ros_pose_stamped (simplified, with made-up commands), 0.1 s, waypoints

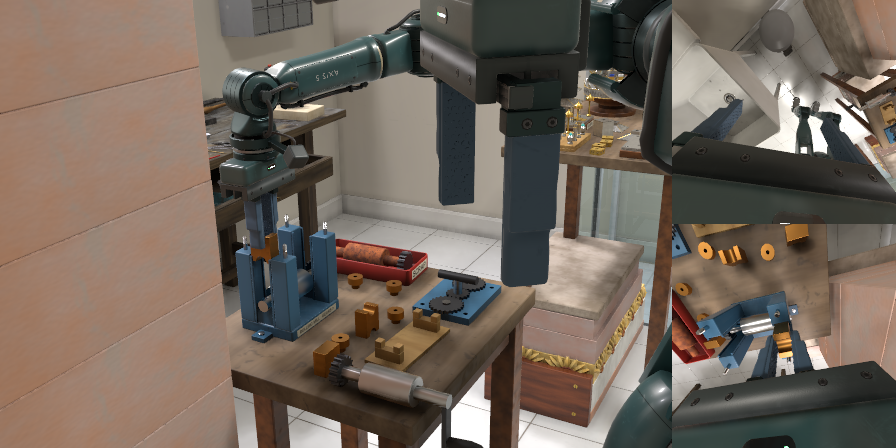R 570 -297 155, -1 0 -100, 63 77 0, 20. L 455 382 414, 0 0 -100, 0 -100 0, 110. Base. Camera 577 769 561, -10 -93 -35, -99 12 -4
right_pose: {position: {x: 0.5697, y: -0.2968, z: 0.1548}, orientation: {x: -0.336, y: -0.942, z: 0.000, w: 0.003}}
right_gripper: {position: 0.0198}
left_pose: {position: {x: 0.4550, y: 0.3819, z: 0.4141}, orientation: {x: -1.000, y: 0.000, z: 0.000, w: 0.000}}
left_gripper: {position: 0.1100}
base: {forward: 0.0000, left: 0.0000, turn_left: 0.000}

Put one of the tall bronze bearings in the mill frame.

right_pose: {position: {x: 0.5697, y: -0.2968, z: 0.1418}, orientation: {x: -0.336, y: -0.942, z: -0.001, w: -0.001}}
right_gripper: {position: 0.0003}
left_pose: {position: {x: 0.4547, y: 0.3820, z: 0.4142}, orientation: {x: -1.000, y: 0.000, z: 0.000, w: 0.000}}
base: {forward: -0.0004, left: -0.0001, turn_left: 0.000}
